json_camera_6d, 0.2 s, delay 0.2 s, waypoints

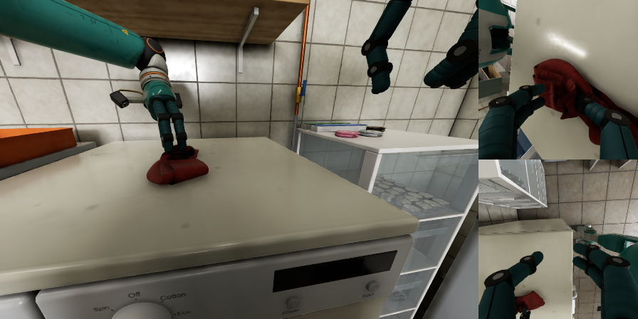R 191 -94 177, 0 95 31, 17 30 -94, 45, tips 0 -32 146, 12 31 147, -12 30 146. L -130 -17 316, 32 92 -20, -44 34 83, 39, tips 0 29 146, 12 -27 146, -12 -27 147. Base. Head -10 18. Camera 119, 0 -95 -31
{"right": {"position": [0.191, -0.094, 0.177], "rotation": [0.986, -0.054, 0.157, 0.166, 0.301, -0.939], "gripper": 0.045, "thumb": [0.000, -0.032, 0.146], "index": [0.012, 0.031, 0.147], "middle": [-0.012, 0.030, 0.146]}, "left": {"position": [-0.130, -0.017, 0.316], "rotation": [-0.838, 0.181, -0.516, -0.439, 0.339, 0.832], "gripper": 0.039, "thumb": [0.000, 0.029, 0.146], "index": [0.012, -0.027, 0.146], "middle": [-0.012, -0.027, 0.147]}, "base": [0.000, 0.000, 0.000], "head": [-0.173, 0.313]}

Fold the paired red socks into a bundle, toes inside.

{"right": {"position": [0.192, -0.093, 0.178], "rotation": [0.986, -0.058, 0.157, 0.168, 0.305, -0.937], "gripper": 0.045, "thumb": [0.000, -0.032, 0.146], "index": [0.012, 0.030, 0.147], "middle": [-0.012, 0.030, 0.146]}, "left": {"position": [-0.135, -0.030, 0.322], "rotation": [-0.843, 0.183, -0.505, -0.455, 0.257, 0.853], "gripper": 0.041, "thumb": [0.000, 0.030, 0.145], "index": [0.012, -0.029, 0.146], "middle": [-0.012, -0.028, 0.147]}, "base": [0.000, 0.000, 0.000], "head": [-0.173, 0.313]}
